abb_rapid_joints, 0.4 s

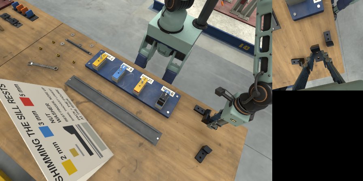R joints -56 40 -10 89 8 52 134, 394 419 85, 1 1 -100, -100 2 -1, 29. Torso joints 381. Base. Camera 752 194 689, -43 -20 -88, -55 83 8
MoveAbsJ [-56.0,39.6,-10.1,88.7,8.2,51.7,134.2], vmax, fine, tool0;
g_MoveTo 29.2;
Set_torso [380.9];
Set_base [0.0,0.0,0.0];

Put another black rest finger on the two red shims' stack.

MoveAbsJ [-44.0,27.3,-5.1,104.1,3.4,48.6,101.1], vmax, fine, tool0;
g_MoveTo 21.5;
